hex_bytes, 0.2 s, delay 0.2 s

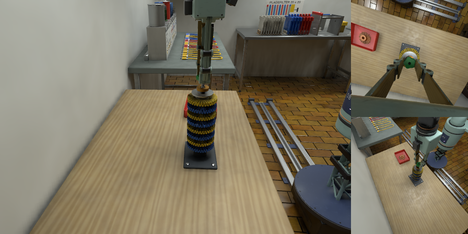R 84 234 700, 0 100 0, 6 0 -100, 41. Camera 561, -1 49 87, 100 2 0

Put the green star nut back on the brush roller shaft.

8007FF81B7F67EAAB8D7E
